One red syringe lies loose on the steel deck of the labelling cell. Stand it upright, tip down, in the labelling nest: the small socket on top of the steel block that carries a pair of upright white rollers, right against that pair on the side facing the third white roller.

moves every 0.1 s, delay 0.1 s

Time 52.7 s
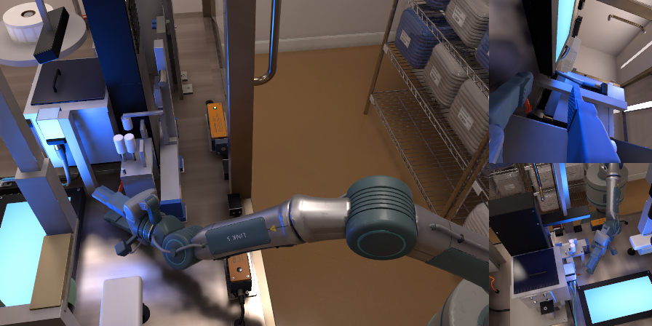C547 R420693399419504559496400502062e556649348

R498497514501509501500
R499497513501509502500
R501498513501510502500
R501498512501510501500
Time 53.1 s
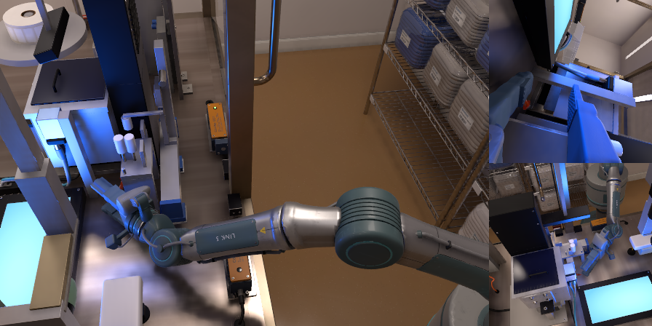C547 R418692405427502568498400501062e553657347

R502498511501510501500
R503498511501509501500
R504499509501508501500
R504499507501507501500
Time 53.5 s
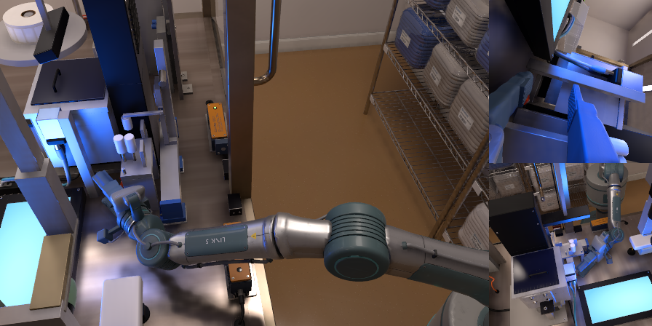C547 R418693410437501578499400501062e550667347

R504498505501506501500
R504498503
R504498502501502500500
hold
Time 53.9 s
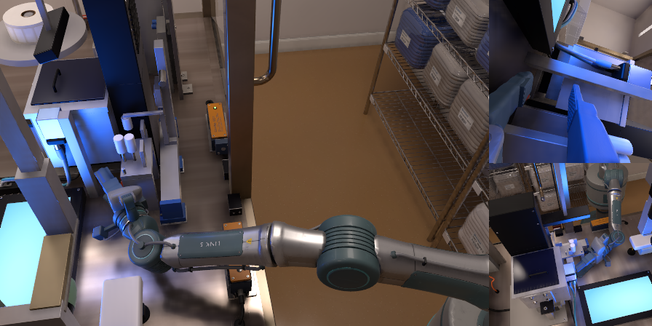C547 R419693412442500582500400500062e549672347

hold
hold
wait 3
R503498498
hold
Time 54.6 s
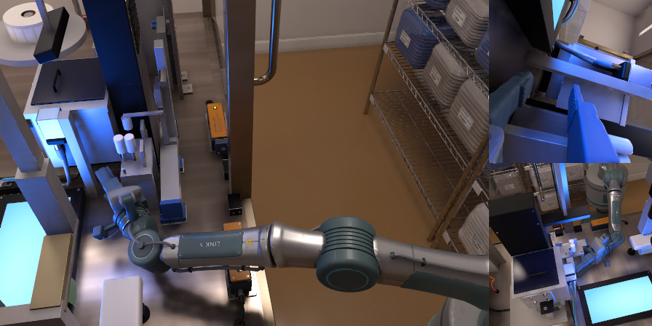C547 R419693413443500582499400499062e549673347

hold
hold
hold
R502499500
hold
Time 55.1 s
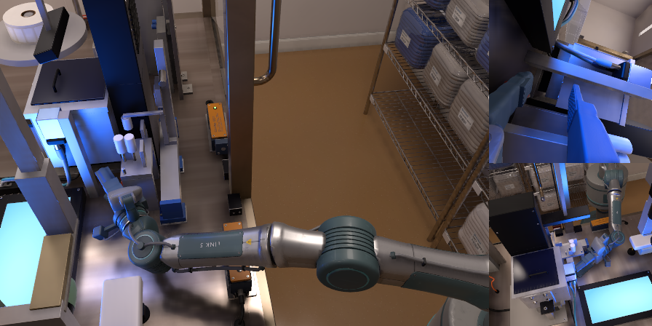C547 R419693412443500582499400499062e549673347

R502500500
hold
R503500499
R503500499
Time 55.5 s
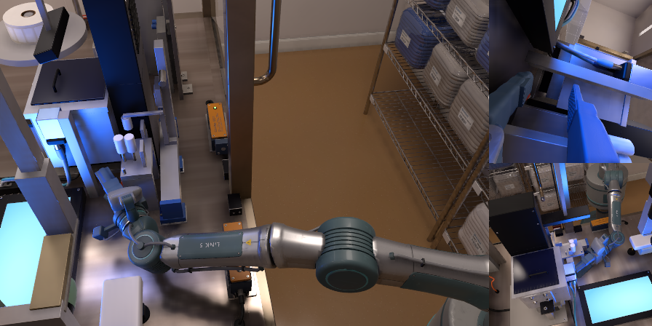C547 R419694413443500582499400499061e549674347

R502501499
R502501499
hold
hold
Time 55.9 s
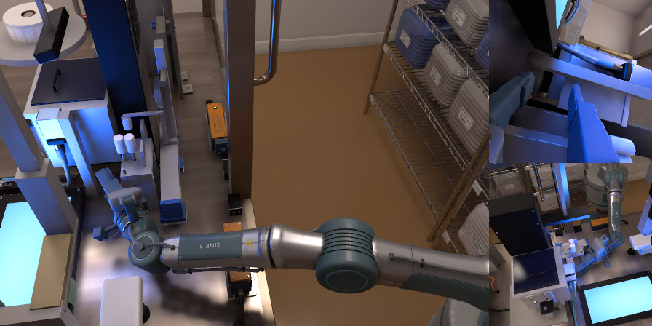C547 R419694413443500582499400499060e548674347

hold
hold
hold
R502501499
R502501498499499500500
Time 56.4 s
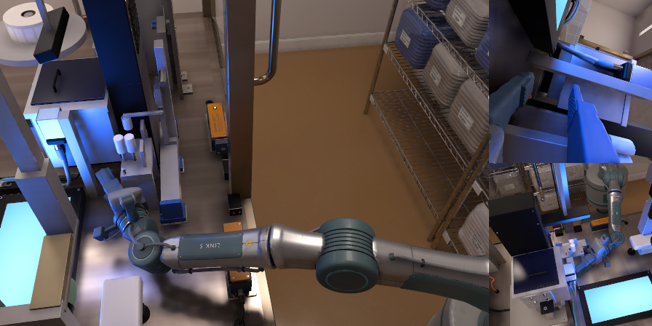C547 R419694413443500582499400499060e548674347

R502501497
R502500496500498500500
R502501495500498500500
R502501495500497500500
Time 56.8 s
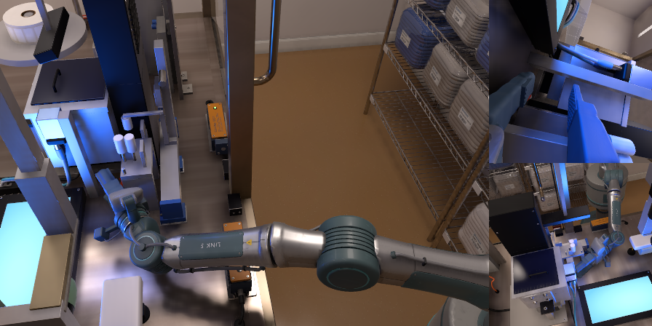C547 R419694412441500581499400499059e549672347

R501501494499497500500
R501501494499497500500
R501501493499497500500
R501501493499496500500
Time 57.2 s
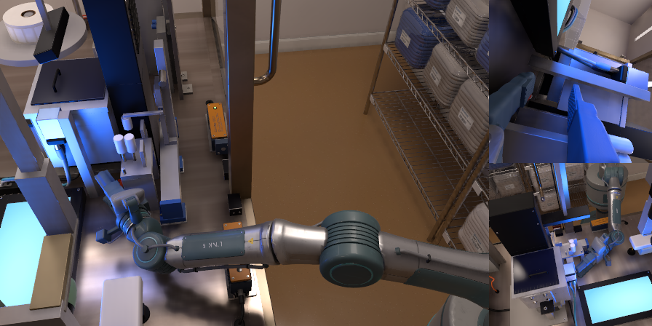C547 R419694410438499579500400499059e550668347

R501501492499496500500
R501501492499496500500
R501501492499496500500
R501501492499496500500
